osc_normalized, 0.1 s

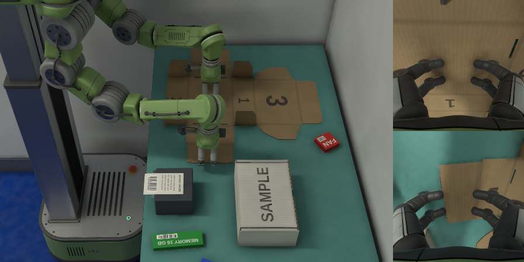R 456 -259 25, 0 22 -98, 3 98 22, 48, tips 18 -32 130, 18 32 131, -18 32 131, -18 -32 130. L 473 18 9, -1 0 -100, 4 100 0, 48, tips 18 32 131, 18 -32 130, -18 -32 130, -18 32 131. Base. Camera 411 -1394 1355, 1 68 -74, 100 -1 0

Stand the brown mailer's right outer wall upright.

[0.005, -0.010, -0.001, 0.000, 0.000, 0.000, 0.24, 0.000, 0.000, 0.000, 0.000, 0.000, 0.000, 0.000, 0.000, 0.000, 0.000, 0.000, 0.000, 0.000, 0.000, 0.000, 0.000, 0.000, 0.000, 0.23, 0.000, 0.000, 0.000, 0.000, 0.000, 0.000, 0.000, 0.000, 0.000, 0.000, 0.000, 0.000, 0.000, 0.000, 0.000]
